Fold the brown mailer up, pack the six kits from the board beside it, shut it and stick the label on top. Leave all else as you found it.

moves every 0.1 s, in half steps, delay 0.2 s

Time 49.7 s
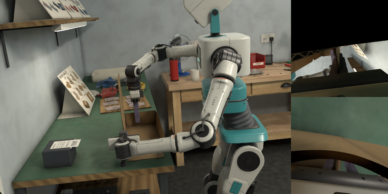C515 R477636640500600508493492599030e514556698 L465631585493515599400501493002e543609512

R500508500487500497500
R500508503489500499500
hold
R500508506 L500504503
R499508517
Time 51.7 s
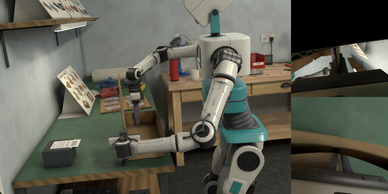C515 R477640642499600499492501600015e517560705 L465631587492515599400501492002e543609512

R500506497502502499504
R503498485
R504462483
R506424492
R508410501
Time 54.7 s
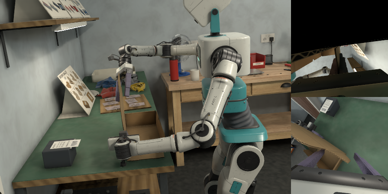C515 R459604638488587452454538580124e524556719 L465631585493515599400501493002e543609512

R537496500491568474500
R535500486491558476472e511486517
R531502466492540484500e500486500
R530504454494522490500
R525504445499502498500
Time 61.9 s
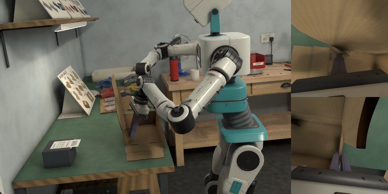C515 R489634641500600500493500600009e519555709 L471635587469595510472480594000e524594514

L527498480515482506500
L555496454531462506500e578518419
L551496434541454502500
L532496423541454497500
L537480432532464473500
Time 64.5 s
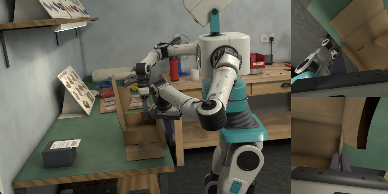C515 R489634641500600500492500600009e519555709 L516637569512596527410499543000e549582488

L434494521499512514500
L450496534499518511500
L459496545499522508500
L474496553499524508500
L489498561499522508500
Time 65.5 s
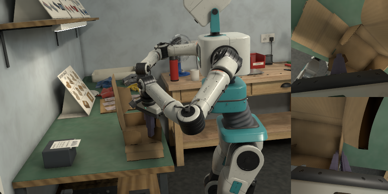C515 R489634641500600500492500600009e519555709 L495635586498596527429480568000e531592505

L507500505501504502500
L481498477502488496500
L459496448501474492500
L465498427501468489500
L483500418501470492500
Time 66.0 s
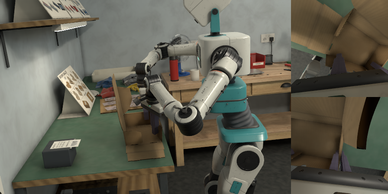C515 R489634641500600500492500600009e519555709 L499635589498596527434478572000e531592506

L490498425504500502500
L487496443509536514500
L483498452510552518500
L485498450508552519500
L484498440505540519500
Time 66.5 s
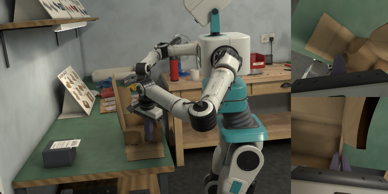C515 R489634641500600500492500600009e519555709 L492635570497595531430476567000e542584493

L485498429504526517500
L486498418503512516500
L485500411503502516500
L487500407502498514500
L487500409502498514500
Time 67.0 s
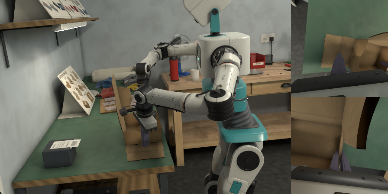C515 R489634641500600500492500600009e519555709 L488634553492592538460463584000e554572483

L491500442501498510500
L498500478
hold
hold
R500500500496500498500 L500512500
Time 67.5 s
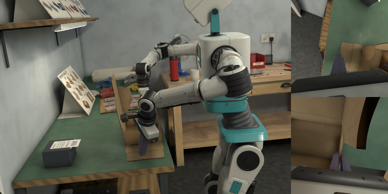C515 R489634641500600500492500600009e519555709 L485634535482590539463457582000e564554478

R500500503492500499500 L500524497
R498500504489500499500 L502530496
R500500503489500499500 L502528499
L499516514
R500500500497500500500 L496504529
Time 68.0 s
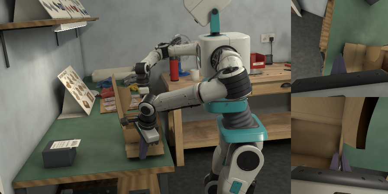C515 R489634641501600495492505600009e520556712 L486638534483591539462458582000e563556478

L496496524500504500500
L499494511500508500500
R500500497501500502500 L501486507500512500500
R502500496506500500500 L501474510500514500514
R500498494506500500500 L499462514500516500509
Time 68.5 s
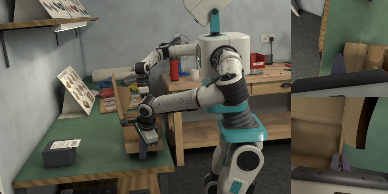C515 R489634642501600493492508599009e521556713 L485640538484591539465458584000e561561479

R500498494506500500500 L500454518500518500532
R499500496506500500500 L500450521500518500500
R500500497506500500500 L501450523502518499540
L499452530502518499540
L497458537500518500540
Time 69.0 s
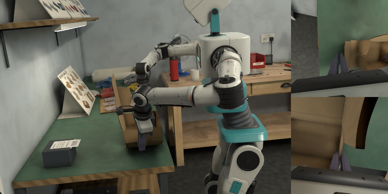C515 R489634641500600499492501600009e519555709 L485629542490591540478459588014e558564480

L493466542500516500531
L493474545500514500500
L493482550
L495486556
L497492555503500500500
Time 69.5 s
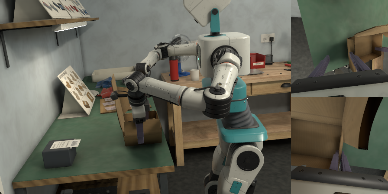C515 R489634641500600500493500600009e518555709 L484618552496591542492458591085e549572485

L496498551
L496502551497500500500
L496508551492500499500
L497518549490500498500
L497526547489500499500
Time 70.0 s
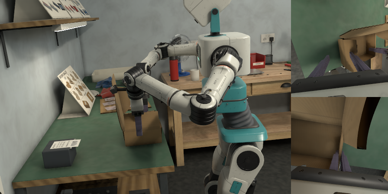C515 R489634641500600500492500600009e519555709 L483616565497591542493458590085e539579492

L498536538490502501500
L498544528489502499492
L500544518482500497500
L500542513475500498472
L501540507466500497500
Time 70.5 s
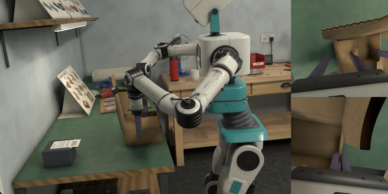C515 R489634641500600500492500600009e519555709 L482624577498595531493469595085e529584502

R498500501 L500534500461500497500e450488550
L499520498475500498500e464484532
L499508496490500501500e488492510
hold
L500502497
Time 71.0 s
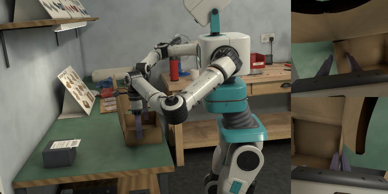C515 R489634641500600500492500600009e518555709 L482633580500600505492495600057e519584513

L502504499496500498483
L500518497476500496500e472484529
L500530494461500497467e453472553
L499524490467500499500e467476538
L500514487487500500470e489484509
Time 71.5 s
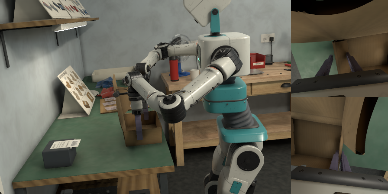C515 R489634641500600500492500600009e518555709 L482634579501600498492502600051e516582516

L501514483496500498500e501490492
L503514485499500498500e503490487
L502514490503500500500e506488482
L503514495506500500500e509492482
L502514493508500501500
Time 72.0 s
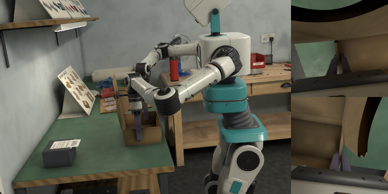C515 R489634641500600500493500600009e519555709 L482636577501600492493508599012e514577516

L504514492507500499500
hold
L502514490
L503514479
L506514466497500500515
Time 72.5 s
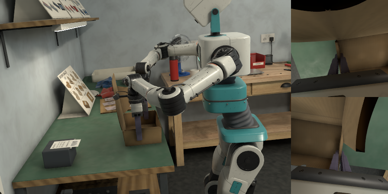C515 R489634641500600500493500600009e518555708 L482636577500600501493499600008e517575510

L504514468497500500505
hold
hold
hold
hold
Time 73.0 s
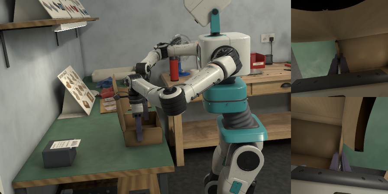C515 R489634639500600500492500600009e518555707 L482636575500600501492499600008e518575509

L498508486
L498512486
L500518484
L500520484
L500522484
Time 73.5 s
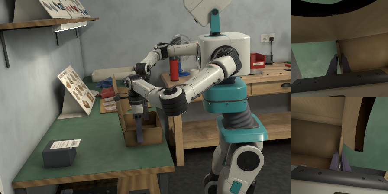C515 R489634639500600500492500600009e518555707 L482637575500600501493499600015e518575508

L500524484
L500524484
L501518483
hold
hold
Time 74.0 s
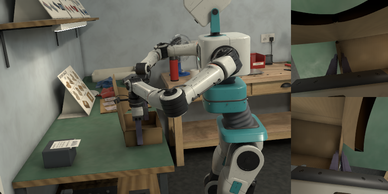C515 R489634639500600500492500600009e518555707 L482640575500600500493500600015e518576509

L500508500499500498503
L500500516
L503466516
L506424508
L508408501
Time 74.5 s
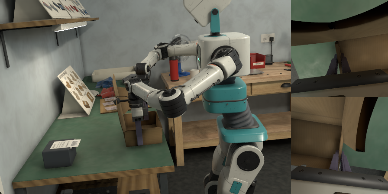C515 R489634640500600500492500600009e518555708 L482641576501600500492501600019e517577510

L508416501500500500496
L507450505
L505484506500500500481e494484502
L503502503
L501510502
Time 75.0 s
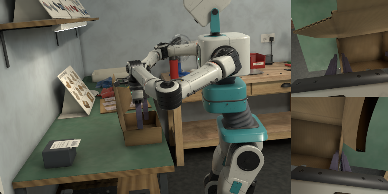C515 R489634641500600500492500600009e519555709 L484621577500600500492500600019e515570511

L500518500
L500524500
L500524500
L502526499
L500528497
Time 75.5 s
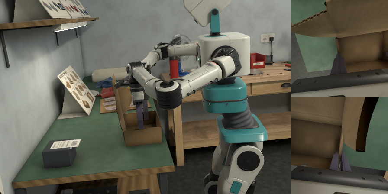C515 R489634641500600500492500600009e518555709 L484624578500600500492500600000e515569510

L499520496502500499540
L493488488511504501540
L482452481522508508540
L467432486535518520540
L455438493541530531540
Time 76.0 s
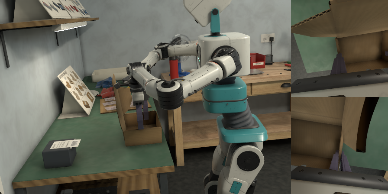C515 R489634641500600500492500600009e519555709 L484623577499600504494496600000e516569508

L448448494544536534540
L444452495540534532540
L428466495525520521540
L419484500509506508525
L441496523
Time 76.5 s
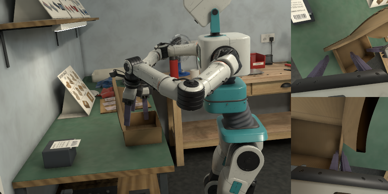C515 R489634641500600500492500600009e519555709 L471607574481589542524463590099e532566492

L478498539499494498491
L511494525504466489500
L529488504510436478481
L535488505514430476500
L531492518513438478478
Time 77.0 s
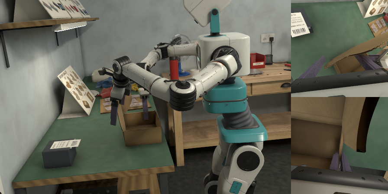C515 R489634641500600500492500600009e518555709 L461604579478587545517458589124e526568498

L525496533510458484500
L523500546507478489500
L516502557502500499500
L509502563495516507500
L496502558494518508500
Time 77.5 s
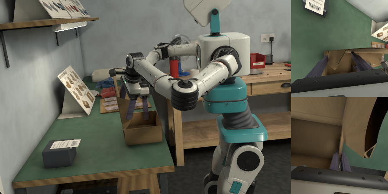C515 R489634641500600499492501600009e519555709 L468602585472587541468451581097e526567497

L484504550496516508500
L478506542493524514500
L474510532490532516500
L483506520493522511500
L492502506
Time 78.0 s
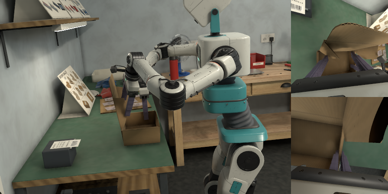C515 R489634641500600500494500600009e518555709 L466604599472587540486455588097e517569507

L497500500500502503500
hold
hold
L516494476509478489500e519492473
L533488452516458479500
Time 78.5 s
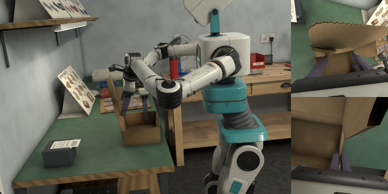C515 R489634641500600500494500600009e518555709 L464604601471587540497457590096e515569510

L529490434515464480500
L523500431507480484489
L563514442498508476500
L605522451489534468466
L588512431482536479500
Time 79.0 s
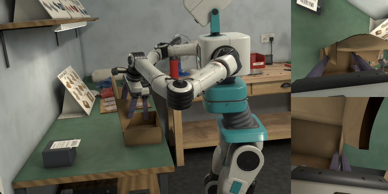C515 R489634641500600500492500600009e518555709 L470603589473587542470451582096e524567499

R498498507 L547496403479528491460
R489486533 L527488392477524498460
R476474562 L520486397479522500500
R469478581 L513490437487514500500
R465492592 L505496478
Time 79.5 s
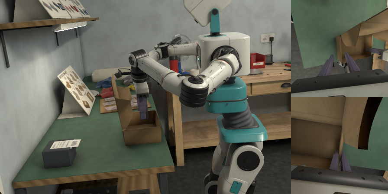C515 R488633644500600501492499600009e519554711 L488604567496595531487468594039e535563490

R463500596
R463500596
R465500595
R466500596
R464500598
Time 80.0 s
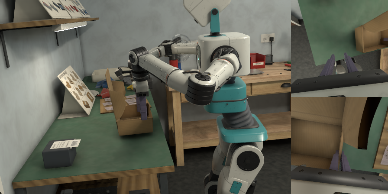C515 R478630668500600500492500600009e528553724 L489603559498596526493474596040e538561487

R463500593
R467504582
R474510569
R484516540
R493518514501502502517
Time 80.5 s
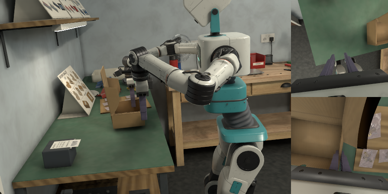C515 R469631694501600500492500600009e534554730 L489603559498597526493474596040e538561488

R498512501
hold
hold
hold
hold
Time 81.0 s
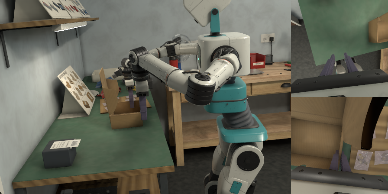C515 R467634699500600500493500600009e534556730 L489603559498597526493474596040e538561488

hold
hold
R503452497
R510406494500500500518e509454508
R531400481500502500500
R555418467499506498540
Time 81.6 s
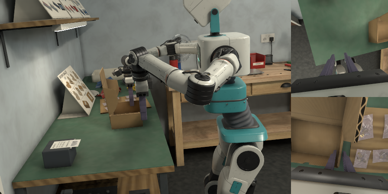C515 R467627699500600500493500600026e535554731 L489603559498597526493474596040e538561488

R574440454499508498537
R586458447500508500531
R592468444500510497500
R593470443500510497500
R593470443499510498500
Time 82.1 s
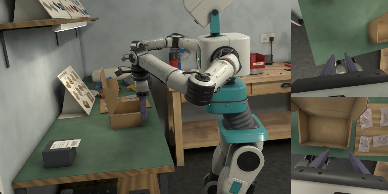C515 R485609688499600500499500600084e542545736 L489603559498596526493474596040e538561488

R595468442497510497500e511478504
R593468443497510497500e506476500
R587472445500508497500e496474493
R554484465500506497500e495484494
R518496487
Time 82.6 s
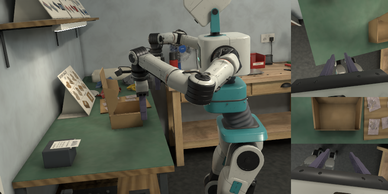C515 R511600672499600500508500600084e546540739 L489603559498597526493474596040e538561488

hold
hold
hold
B500500503
B500500510
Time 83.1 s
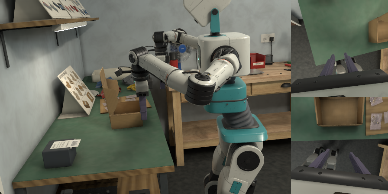C515 R515599670500600500510500599084e545538738 L489603559498597526493474596040e538561488

B500500517
B500500524
B500500531
L502500499 B500500537
R499500498 B500500543
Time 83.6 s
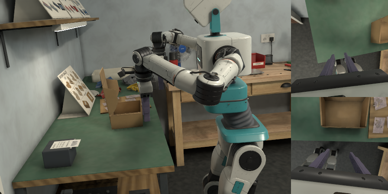C515 R512599665500600500504500600084e539538735 L493603553496597526487474596040e544561485

B500500549
B500500555
B500500560
L500502497 B500500564
R502500499500498500500 B500500568
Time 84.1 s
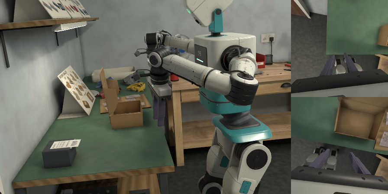C515 R504599648500600500486500599084e519538724 L506603535492596525469474592040e568561478

B500500572
B500500576
B500500579
B500500580
B500500582
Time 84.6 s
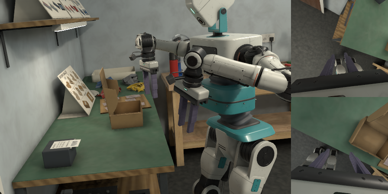C515 R498599622500600500459500591084e492538699 L531603513485596522446474580040e605561476

B500500583
B500500583
B500500582
B500500582
B500500581
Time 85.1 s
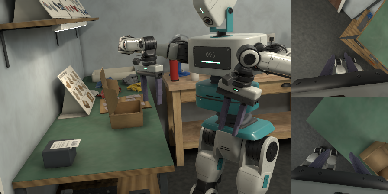C515 R500599591500600500432500574084e471538663 L566603498479596516423474559040e647561486

B500500579
B500500576
B500500572
B500500568
B500500565
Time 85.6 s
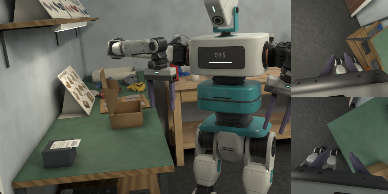C515 R511599564500600500413500550084e462538623 L601603495475596509409474533040e684561508

B500500561
B500500555
B500500549
L498498501 B500500543
B500500537
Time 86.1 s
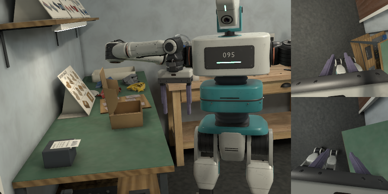C515 R525599546500600500404500528084e463538591 L629603500474596503404474511040e706561532

B500500531
B500500525
R498500501 L499500498502500499500 B500500518
B500500510
R497500500 L497502500
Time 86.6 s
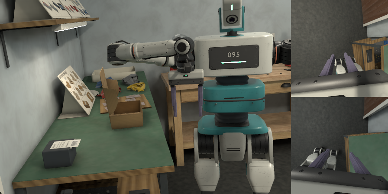C515 R534599538500600500401500516084e467538573 L642603505474596500404474499040e716561548

R499500498500502500500 B495500501
R500500500 B487500500
B478500500
B470500500
B463500501
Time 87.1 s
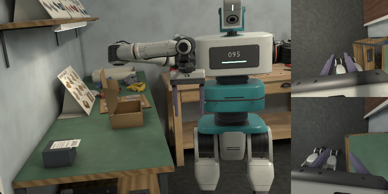C515 R535599540500600501401500516084e468538574 L644603509474597500403474498040e717561552

B456500501
L501498502 B449500500
B443500500
B439500501
B436500501
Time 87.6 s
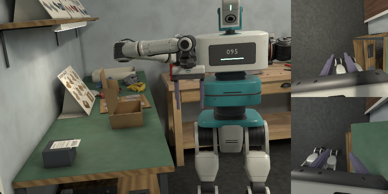C515 R539599564500600500401500516084e472538595 L648603532474597500403474498040e721561573

B433500500
B432500500
B431500501
B431500501
B433500500
